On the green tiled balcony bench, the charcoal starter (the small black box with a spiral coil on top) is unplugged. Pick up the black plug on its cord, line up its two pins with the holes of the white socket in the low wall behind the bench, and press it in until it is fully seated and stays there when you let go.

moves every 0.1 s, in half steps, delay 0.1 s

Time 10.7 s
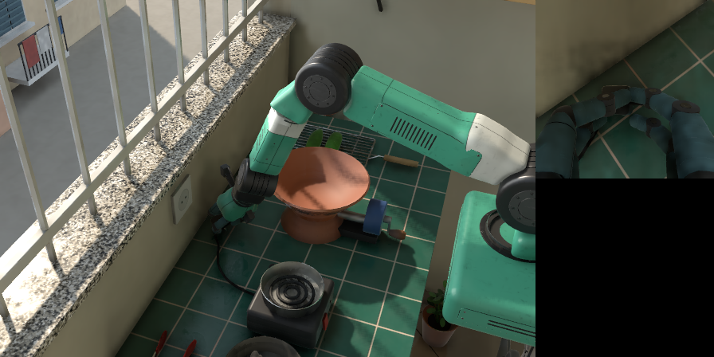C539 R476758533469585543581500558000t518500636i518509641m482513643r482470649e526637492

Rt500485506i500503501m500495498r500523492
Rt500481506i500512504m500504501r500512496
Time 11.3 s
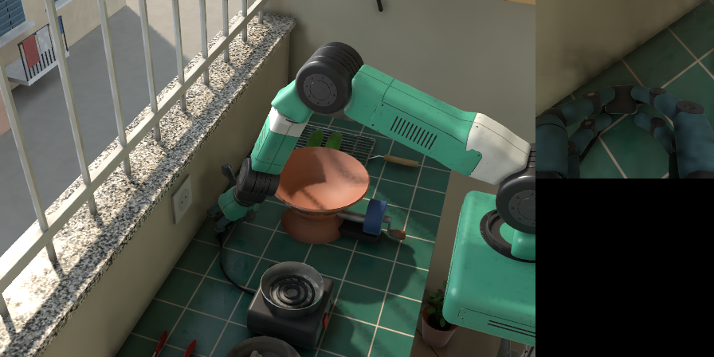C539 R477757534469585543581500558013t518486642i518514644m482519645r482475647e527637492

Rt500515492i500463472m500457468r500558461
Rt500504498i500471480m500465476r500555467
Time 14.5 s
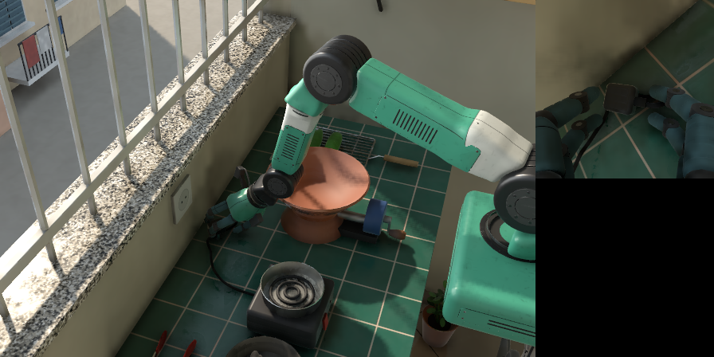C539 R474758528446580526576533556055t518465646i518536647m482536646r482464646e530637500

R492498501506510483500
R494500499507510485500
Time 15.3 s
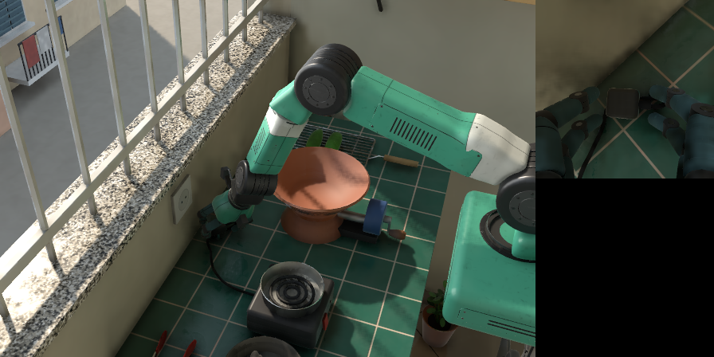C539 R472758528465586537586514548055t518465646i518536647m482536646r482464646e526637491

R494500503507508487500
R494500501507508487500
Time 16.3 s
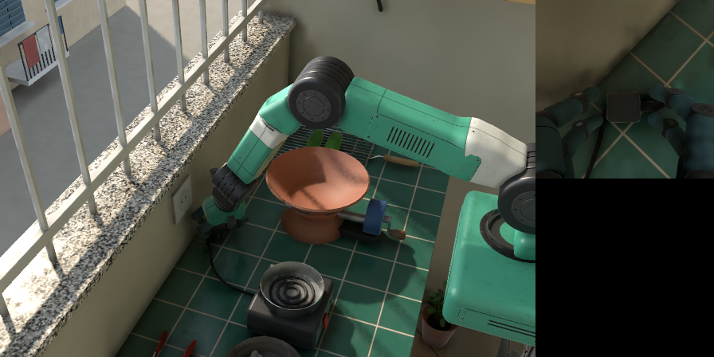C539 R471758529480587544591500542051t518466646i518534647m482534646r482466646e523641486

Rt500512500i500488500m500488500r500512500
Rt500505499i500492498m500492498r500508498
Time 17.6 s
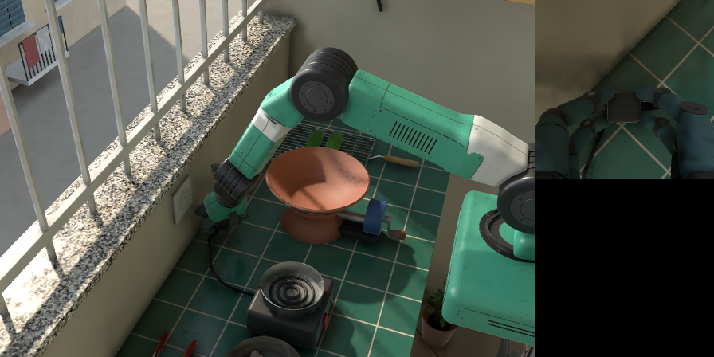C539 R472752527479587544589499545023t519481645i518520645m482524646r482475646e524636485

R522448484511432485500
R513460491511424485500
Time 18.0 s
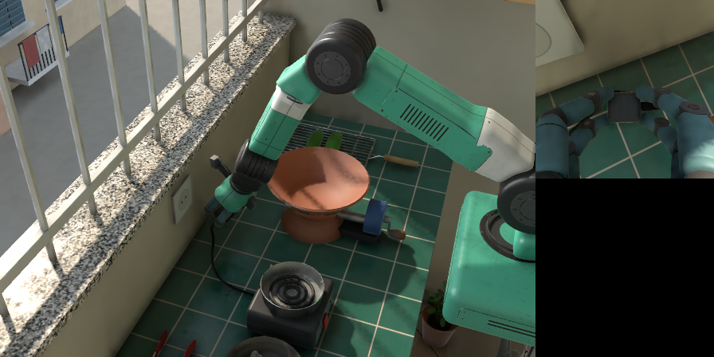C539 R476742524468587538560488579023t519481645i518520645m482524646r482475646e529623486

R496476498515424484500
R494474499515424484500
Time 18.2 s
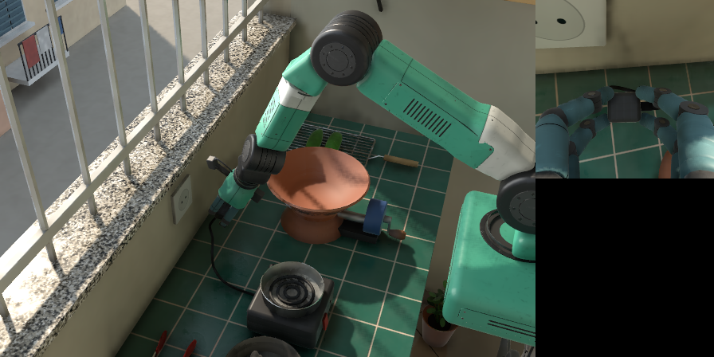C539 R475740523464587534542483589023t519481645i518520645m482524646r482475646e532620487

R494476499517424484500
R494478499516426482500
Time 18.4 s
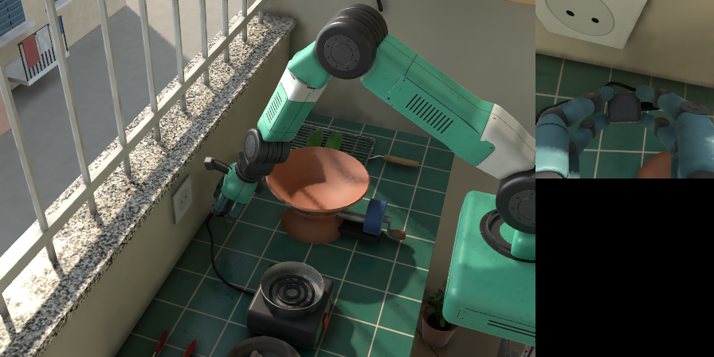C539 R475737523460587527511475596023t519481645i518520645m482524646r482475646e534618489

R494478499518428480500
R496480496520432480500
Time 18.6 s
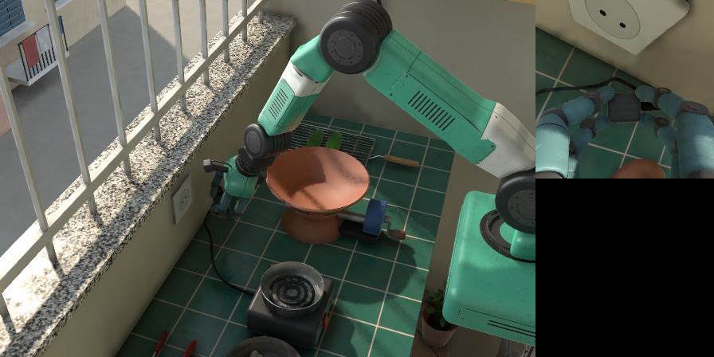C539 R474735523459589522484469594023t519481645i518520645m482524646r482475646e535616490

R496484496520444482500
R498488498518456482500
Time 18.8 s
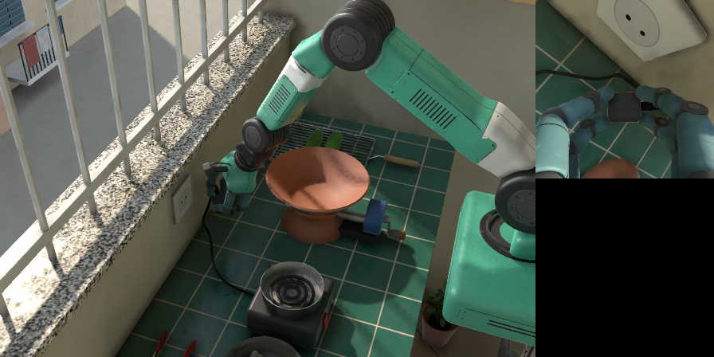C539 R474734522460590520461465585023t519481645i518520645m482524646r482475646e536615491

R498490498517464484500
R498490498517466484500
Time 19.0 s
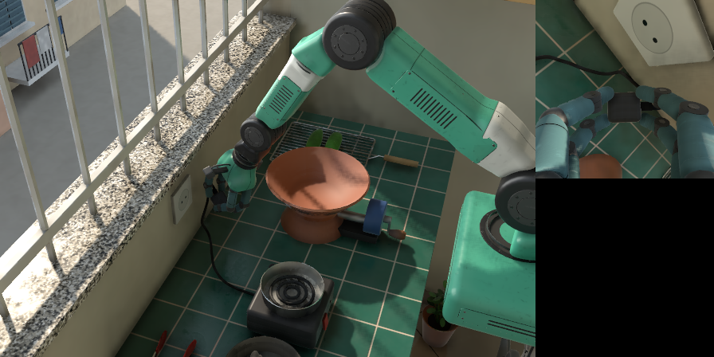C539 R474733522463591519448463577023t519481645i518520645m482524646r482475646e537614491

R500490496522460480500
R500488496531448471500
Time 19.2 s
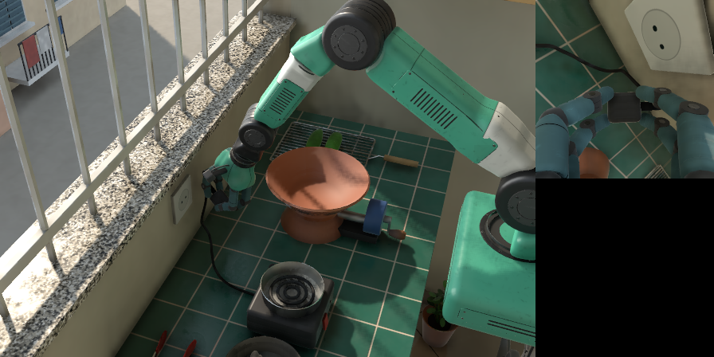C539 R474732522465592520438461568023t519481645i518520645m482524646r482475646e536614490

R499488494539440464500
R501490492544438459500
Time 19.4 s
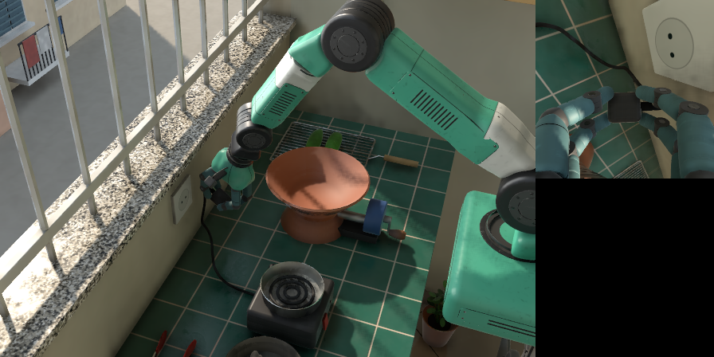C539 R474730522471592525422462550023t519481645i518520645m482524646r482475646e536614488

R503494494546442457500
R503496494548444457500
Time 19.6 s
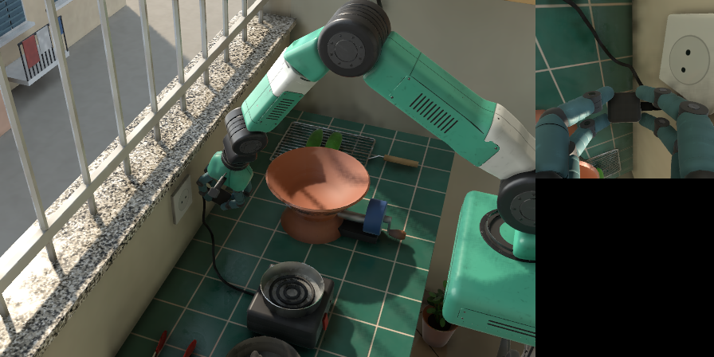C539 R474730521477591533409468527023t519481645i518520645m482524646r482475646e534614484

R501498492550446457500
R501498490550448457500
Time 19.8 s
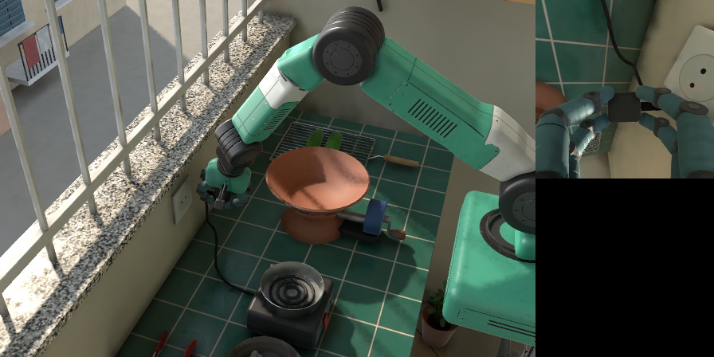C539 R475729521483588544402479505023t519481645i518520645m482524646r482475646e532615480

R501500488552448457500
R501500488554450456500i500451464m500449465r500552465
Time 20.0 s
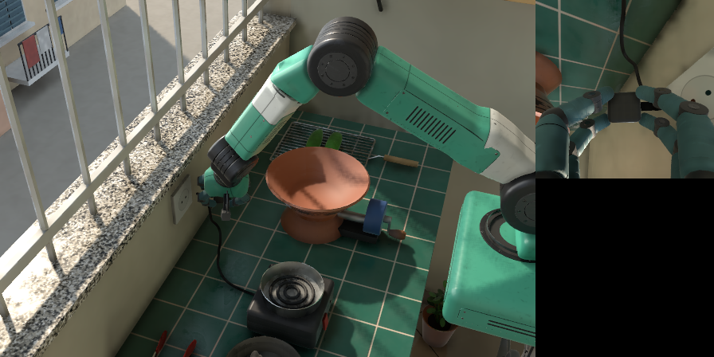C539 R475729520487581557401494485023t519481645i518520645m482524646r482475646e529617475

R501502488554452456500
R501502488554452458500
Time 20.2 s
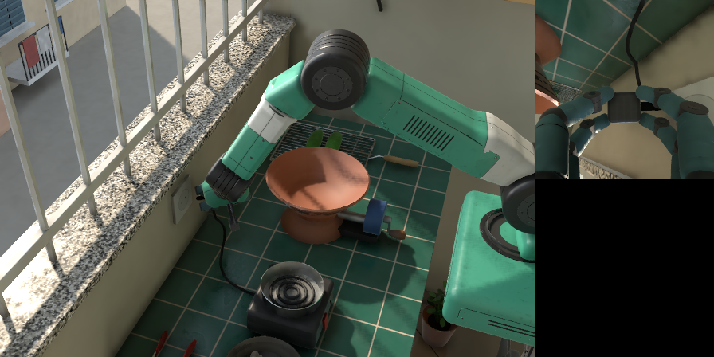C539 R475729520487572569406513469023t519481645i518520645m482524646r482475646e526620470

R501504488556452456500
R499504486556452458500
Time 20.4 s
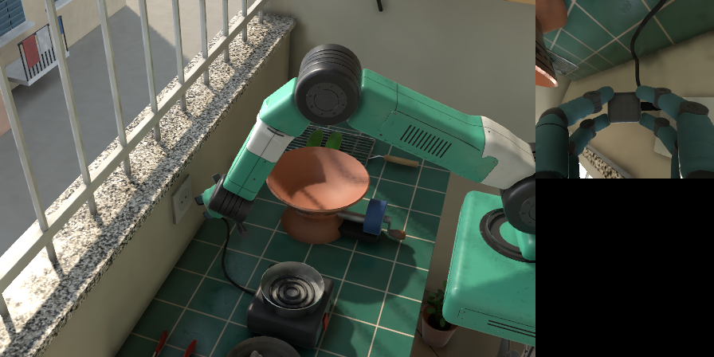C539 R475728519484560579416533458023t519481645i518520645m482524646r482475646e523625465

R496504484556454458500
R496504484556454458500
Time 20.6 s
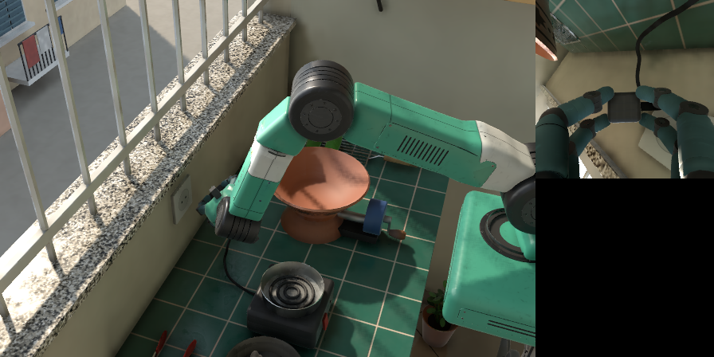C539 R474728518478547586429553453023t519481645i518520645m482524646r482475646e521630462

R496506484556456456500
R494506484556456456500
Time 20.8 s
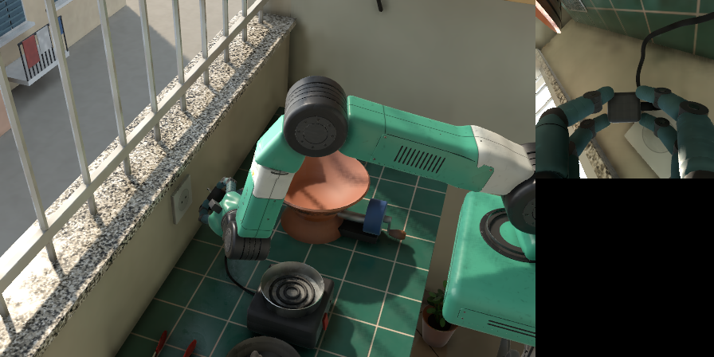C539 R474728516470533590446571456023t519481645i518520645m482524646r482475646e519635459

R492504485554458458500
R490504485553462463500
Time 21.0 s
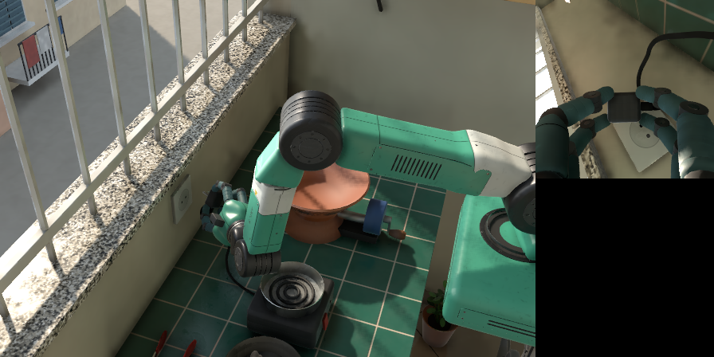C539 R473729514461521590464586464023t519481645i518520645m482524646r482475646e517641457

R491504487547468467500
R489504489541472472500
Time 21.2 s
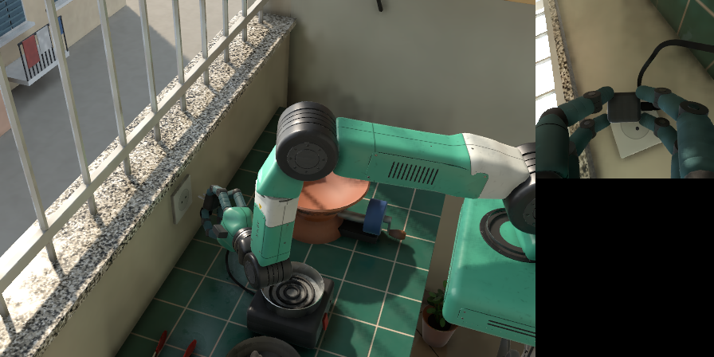C539 R472729513452511587479595476023t519481645i518520645m482524646r482475646e516646457

R485504491536476476500
R483502494528480481500
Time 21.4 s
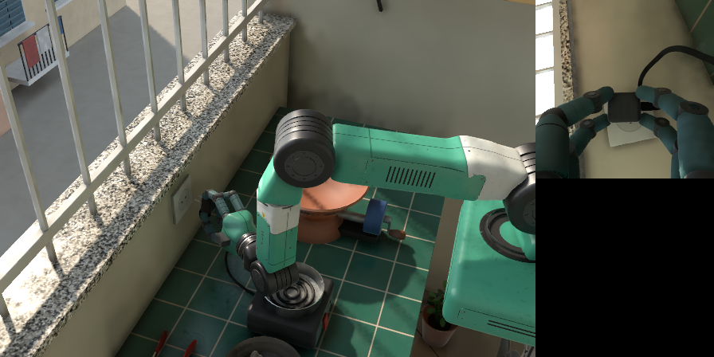C539 R470729512445504583490599488023t519481645i518520645m482524646r482475646e515650458

R486502497519486486500
R492500501509494493500
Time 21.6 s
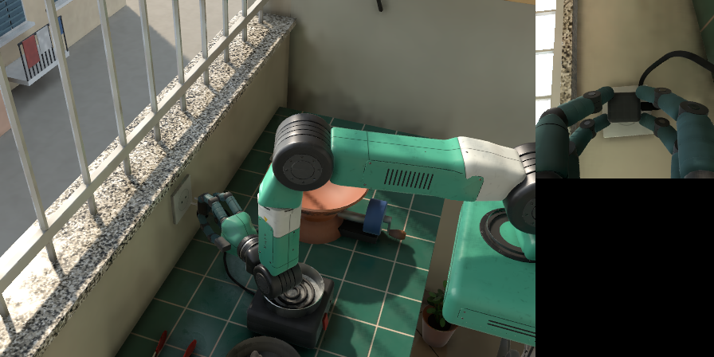C539 R468729511439500580496600497023t519481645i518520645m482524646r482475646e515653460

hold
hold
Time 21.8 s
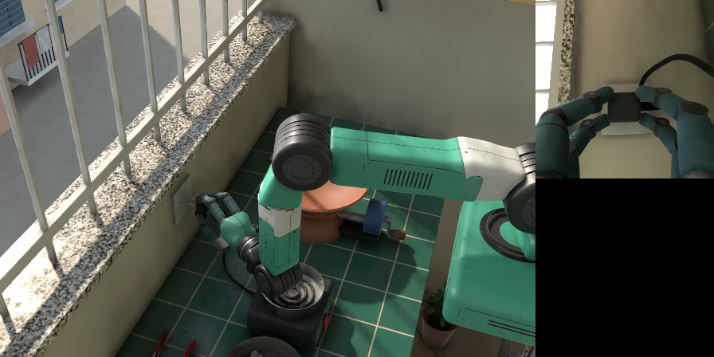C539 R468729511438500579498600499023t519481645i518520645m482524646r482475646e515654461

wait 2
R494500501
R488500503
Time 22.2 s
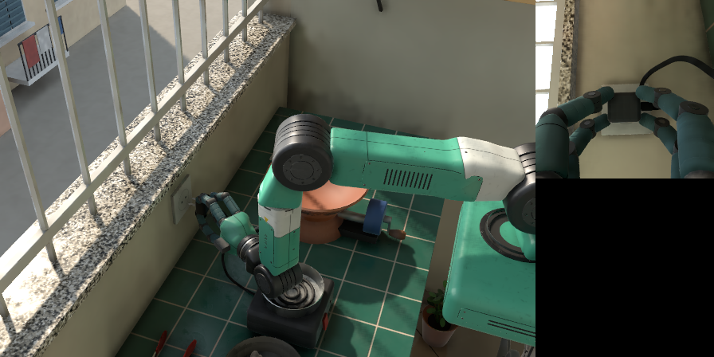C539 R468729511438500579498600499023t519481645i518520645m482524646r482475646e515654461

R486500503
R486500505
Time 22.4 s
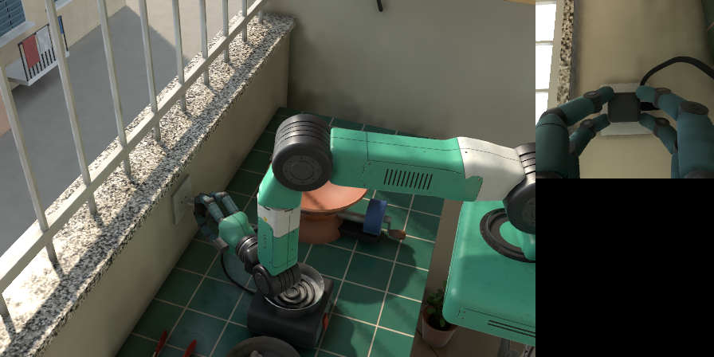C539 R466729511438499579498600499023t519481645i518520645m482524646r482475646e515655461

R486500503
R488500503
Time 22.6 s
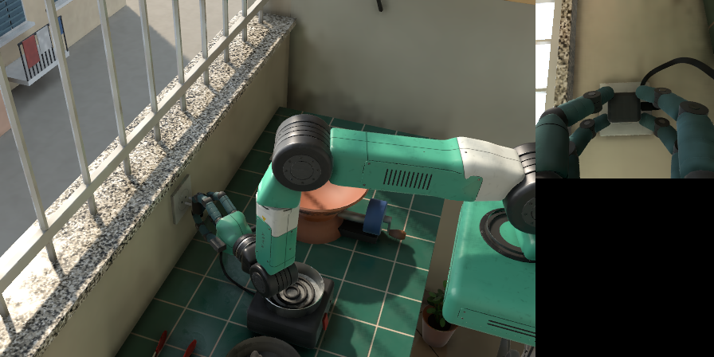C539 R465729512438500579498600499023t519481645i518520645m482524646r482475646e515655461

R490500503
R490500505
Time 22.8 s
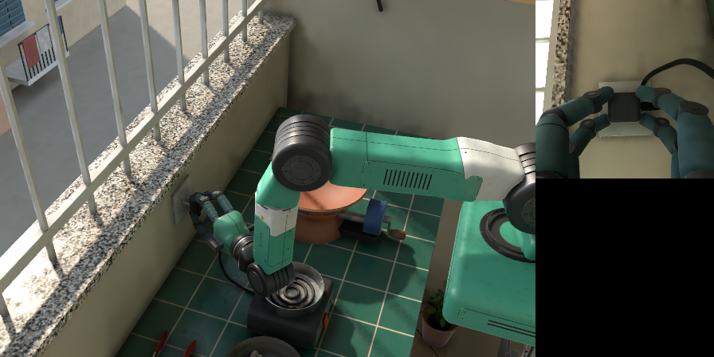C539 R464729512439499579498600499023t519481645i518520645m482524646r482475646e515655461

R490500505
R492500503
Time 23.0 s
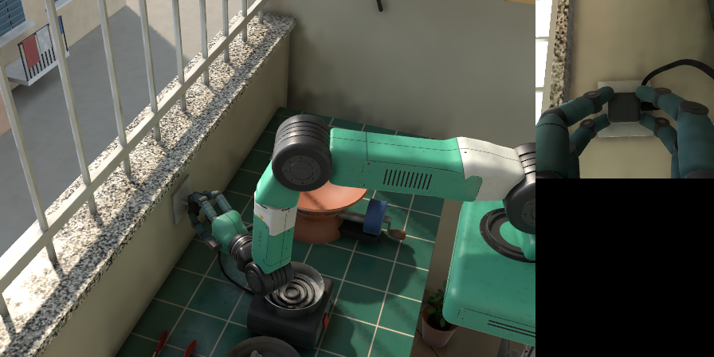C539 R463729512439500579498600499023t519481645i518520645m482524646r482475646e515655462

R494498501
hold
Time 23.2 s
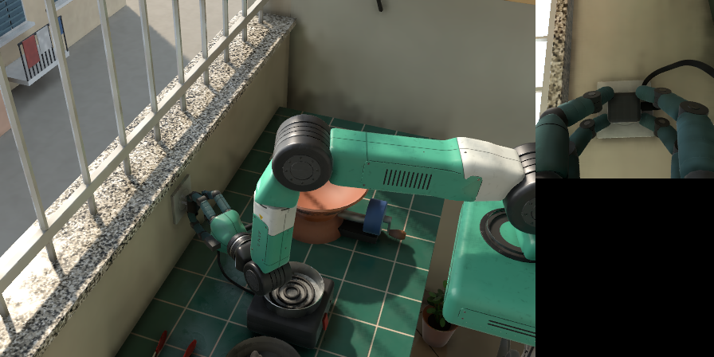C539 R463729513439500579498600499023t519481645i518520645m482524646r482475646e515655462

Ri500451463r500552466
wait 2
R488500503
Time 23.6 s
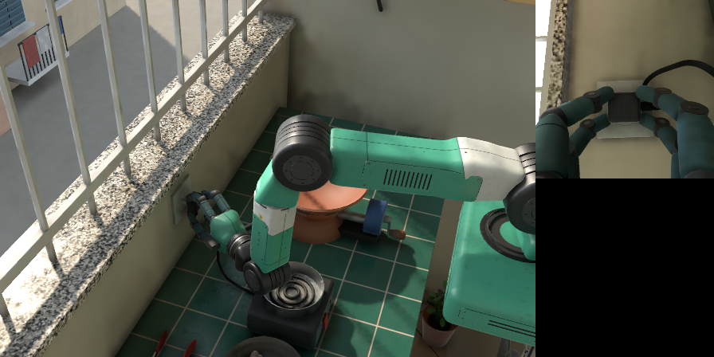C539 R462729513439500579498600499023t519481645i518520645m482524646r482475646e515655462

R482500506
R477500508
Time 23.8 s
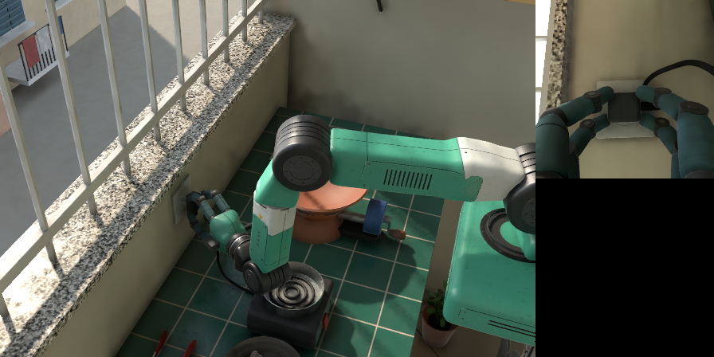C539 R462729513439500579498600499023t519481645i518520645m482524646r482475646e515655462

R475500511
R475500509
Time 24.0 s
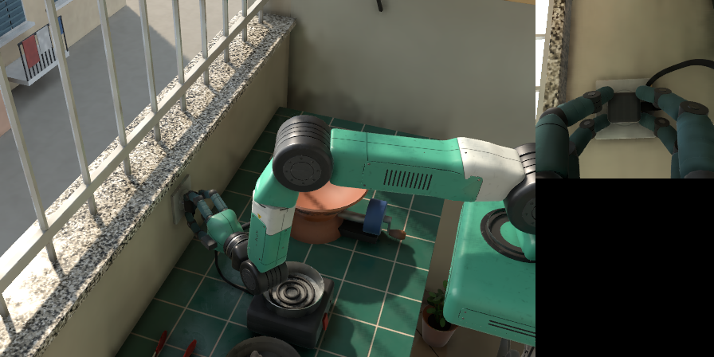C539 R461729513439500579498600499023t519481645i518520645m482524645r482475646e515656462

R471500511i500452466m500449465r500553465
R465500512
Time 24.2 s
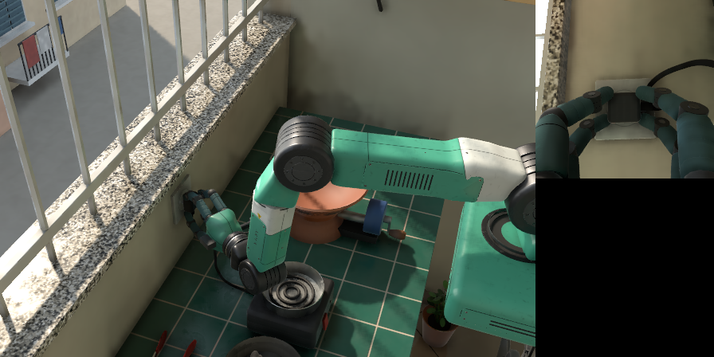C539 R460729514439500579499600499023t519481645i518520645m482523645r482475645e515656462

R463500514
R467500511
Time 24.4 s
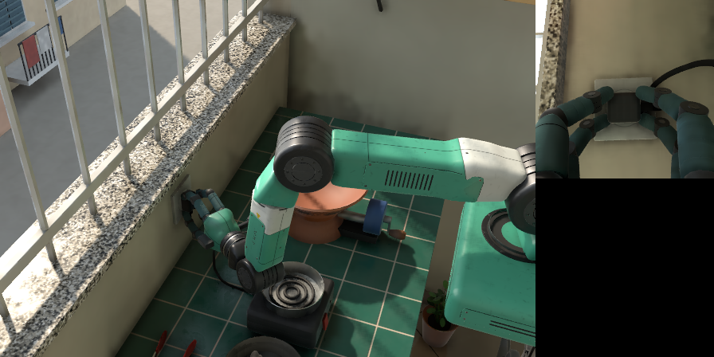C539 R459729514439500580499600499024t519481645i518520645m482523645r482475645e515656462

R469500511500496502500
hold
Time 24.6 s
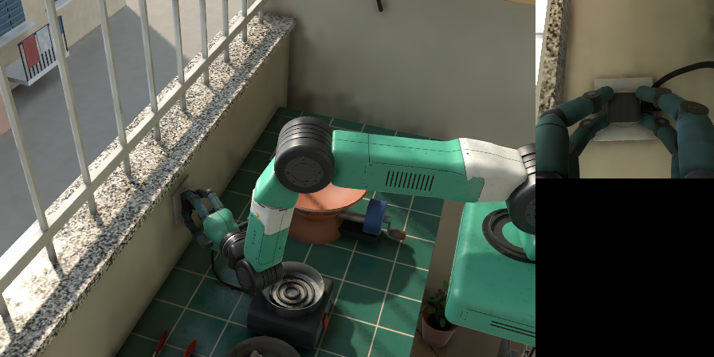C539 R459729514440500580499600499024t519481645i518520645m482523645r482475645e515657462

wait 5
R477500508t500531482i500455471m500453471r500550470
R482500506t500515494i500477491m500475491r500526491
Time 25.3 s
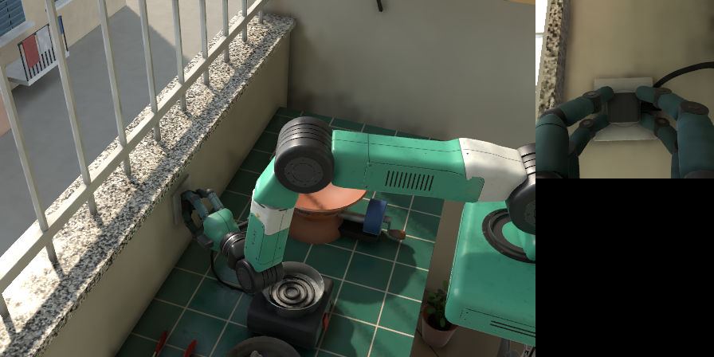C539 R459729514439500580499600499024t519481645i518520645m482523645r482475645e515657462

R490500503t500499500i500500501m500500501r500500501
R496500502t500497500i500503500m500502500r500498500
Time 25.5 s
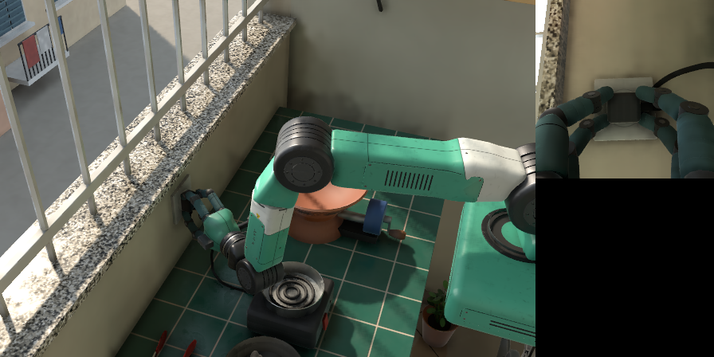C539 R459730514439500579499600499024t519480645i518520645m482523645r482474646e515657462

R498500500t500495500i500505500m500504500r500497500
R498500500t500485501i500516501m500512500r500489500
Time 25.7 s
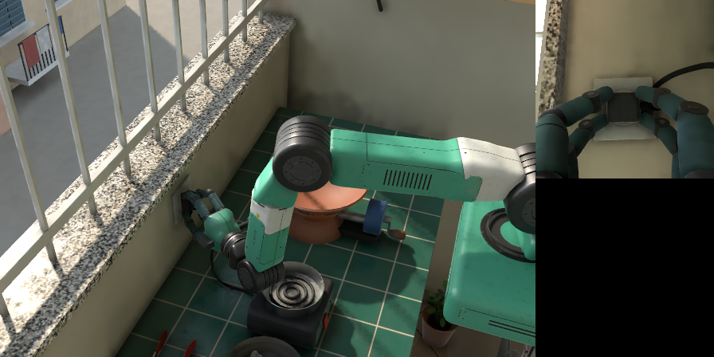C539 R459730514438500579498600499024t519480645i518520645m482525646r482472646e515656463

R503500494t500485502i500519502m500514501r500488501
R511500485i500514501m500516501r500491500
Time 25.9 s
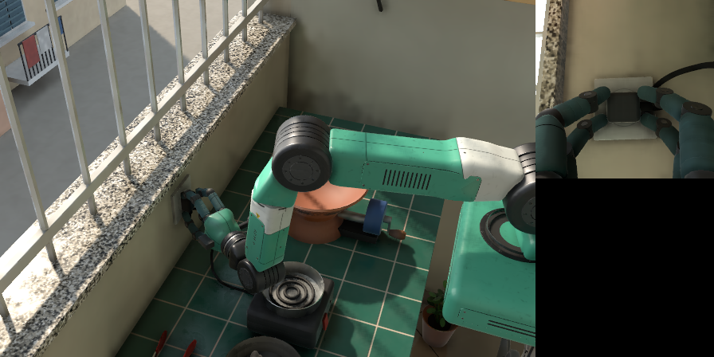C539 R459729514438499579498600499034t519475645i518525645m482527645r482470646e515656463

R517498472i500506501m500508501r500498500
R522494462m500501500
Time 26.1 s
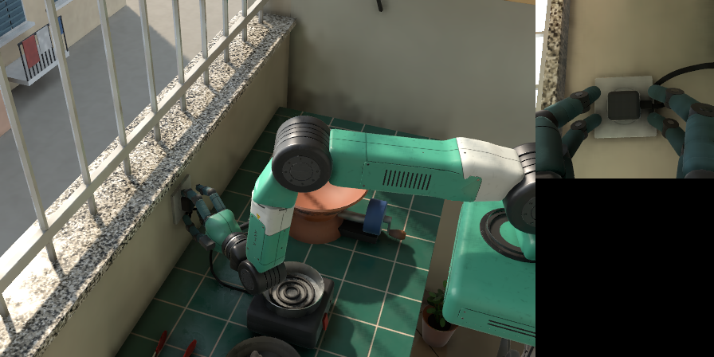C539 R460729513438499579498600499055t519465646i518536646m482537646r482462647e515656462

R523488449m500497500
R520484442
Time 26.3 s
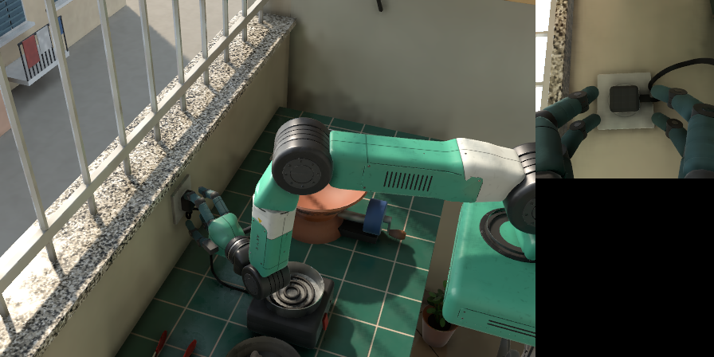C539 R462729509438499579498600499058t519463647i518538646m482540647r482462646e514655459

R516482436
R516482438
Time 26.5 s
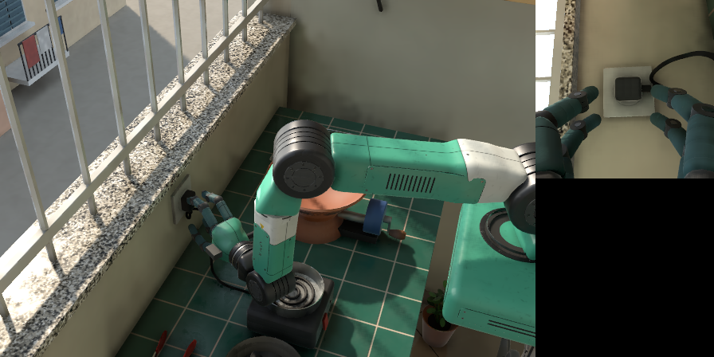C539 R464727503438499578498600499058t519463647i518537647m482538646r482462646e515653454

R514482442m500499500
R513484446
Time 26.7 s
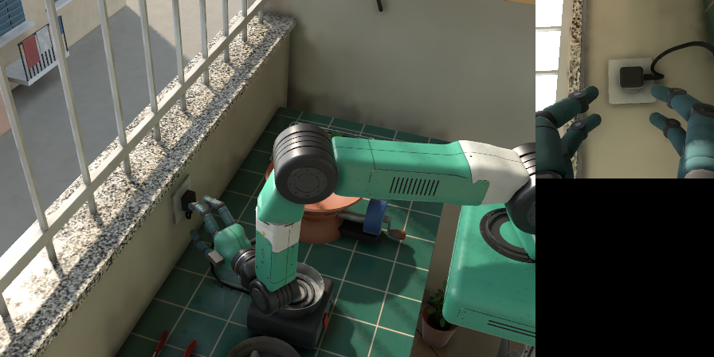C539 R466726497438499578498600499058t519463647i518537647m482538646r482462646e515651448

R512488455
R508490463
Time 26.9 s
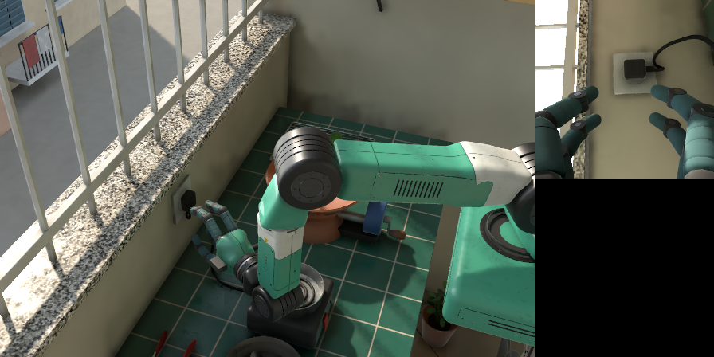C539 R467724492438499579498600499058t519463647i518537647m482538646r482462646e515649443

R506494475
R503496486
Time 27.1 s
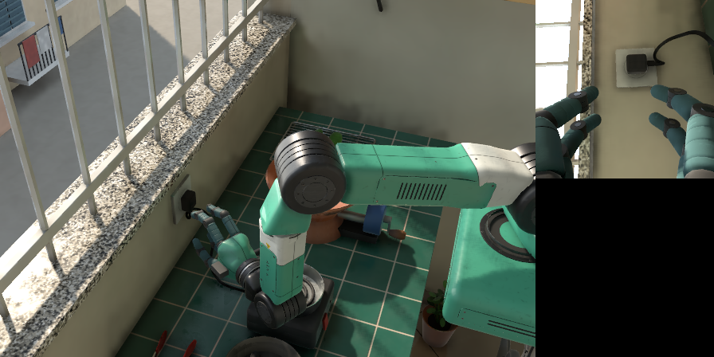C539 R468723488438499579498600499058t519463647i518537647m482537646r482462646e516648440

R501498494
hold
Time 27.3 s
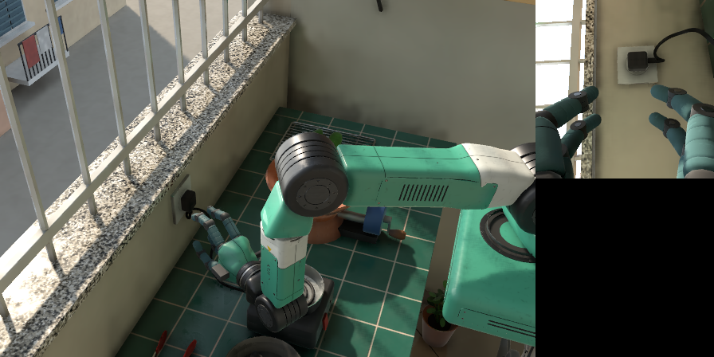C539 R469723486438499579498600499058t519463647i518537647m482537646r482462646e516648438

hold
hold
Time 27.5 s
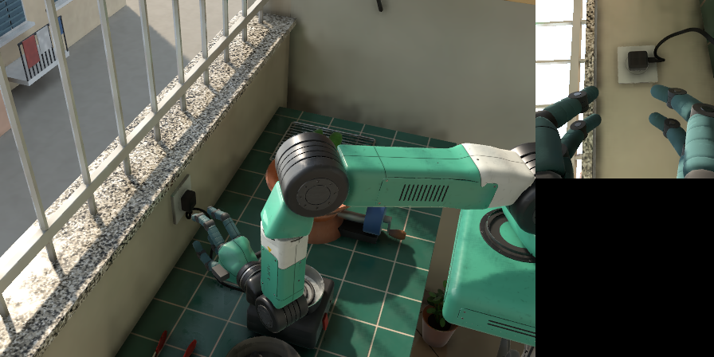C539 R469722486438499579498600499058t519463647i518537647m482537646r482462646e516648438

hold
hold
